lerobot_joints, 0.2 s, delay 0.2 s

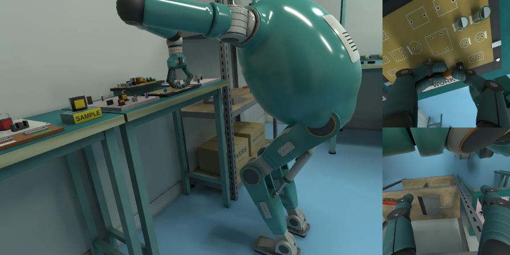R joints 53 110 40 135 -30 113 166, 220 -283 1036, 1 -1 -100, 0 100 -1, 126, tips 0 -75 146, 12 74 147, -12 74 147. L joints 121 87 -86 137 -83 78 -36, 382 212 814, 0 -1 -100, -38 -92 0, 7, tips 0 18 130, 12 -7 131, -12 -7 131. Torso joints 330. Base. Camera -321 1001 949, 62 -73 -29, -78 -61 -12
{"right_j1.pos": 52.7, "right_j2.pos": 109.8, "right_j3.pos": 40.4, "right_j4.pos": 135.3, "right_j5.pos": -30.3, "right_j6.pos": 112.7, "right_j7.pos": 166.5, "right_grip.pos": 100, "right_thumb_x.pos": 0.0, "right_thumb_y.pos": -74.9, "right_thumb_z.pos": 145.6, "right_index_x.pos": 11.5, "right_index_y.pos": 73.6, "right_index_z.pos": 146.7, "right_middle_x.pos": -11.5, "right_middle_y.pos": 73.6, "right_middle_z.pos": 146.7, "left_j1.pos": 120.7, "left_j2.pos": 86.6, "left_j3.pos": -86.0, "left_j4.pos": 136.8, "left_j5.pos": -82.7, "left_j6.pos": 78.3, "left_j7.pos": -36.4, "left_grip.pos": 6, "left_thumb_x.pos": 0.0, "left_thumb_y.pos": 17.7, "left_thumb_z.pos": 129.7, "left_index_x.pos": 11.5, "left_index_y.pos": -6.7, "left_index_z.pos": 130.7, "left_middle_x.pos": -11.5, "left_middle_y.pos": -6.7, "left_middle_z.pos": 131.1, "t1.pos": 329.9, "forward.pos": 0.0, "left.pos": 0.0, "turn_left.pos": 0.0}

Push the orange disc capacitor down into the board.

{"right_j1.pos": 52.7, "right_j2.pos": 109.8, "right_j3.pos": 40.4, "right_j4.pos": 135.3, "right_j5.pos": -30.3, "right_j6.pos": 112.6, "right_j7.pos": 166.4, "right_grip.pos": 100, "right_thumb_x.pos": 0.0, "right_thumb_y.pos": -74.9, "right_thumb_z.pos": 145.6, "right_index_x.pos": 11.5, "right_index_y.pos": 73.6, "right_index_z.pos": 146.8, "right_middle_x.pos": -11.5, "right_middle_y.pos": 73.6, "right_middle_z.pos": 146.8, "left_j1.pos": 120.7, "left_j2.pos": 86.6, "left_j3.pos": -86.0, "left_j4.pos": 136.8, "left_j5.pos": -82.7, "left_j6.pos": 78.3, "left_j7.pos": -36.4, "left_grip.pos": 1, "left_thumb_x.pos": 0.0, "left_thumb_y.pos": 12.5, "left_thumb_z.pos": 128.6, "left_index_x.pos": 11.5, "left_index_y.pos": -6.5, "left_index_z.pos": 129.8, "left_middle_x.pos": -11.5, "left_middle_y.pos": -5.7, "left_middle_z.pos": 129.1, "t1.pos": 329.9, "forward.pos": -0.2, "left.pos": 0.2, "turn_left.pos": 0.0}
